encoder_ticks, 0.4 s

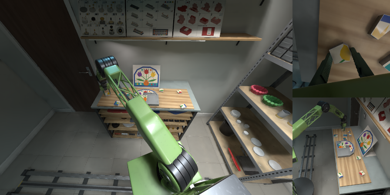R joints -18 67 65 -1 47 12, 1035 313 905, 0 -1 -100, 10 -99 1, 53. Torso joints 816. Base. Camera 17 167 1740, 67 -24 -70, -34 -94 0
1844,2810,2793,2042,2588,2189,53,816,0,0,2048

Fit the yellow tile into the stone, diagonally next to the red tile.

1846,2792,2802,2042,2597,2190,43,816,0,0,2048
